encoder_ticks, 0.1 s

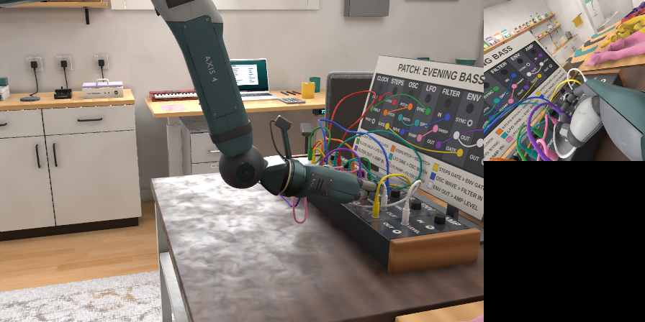R joints 30 68 95 -56 87, 680 -316 903, 95 15 -27, 11 -98 -13, 0, tips 17 37 106, 21 56 109, 6 45 63. Torso joints 705. Camera -10 -821 1188, 61 75 -28, 77 -63 -1
2387,2819,3130,1416,3033,0,17,37,106,21,56,109,6,45,63,705

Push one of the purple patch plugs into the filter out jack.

2388,2825,3128,1413,3032,0,19,47,101,21,45,103,6,45,63,705
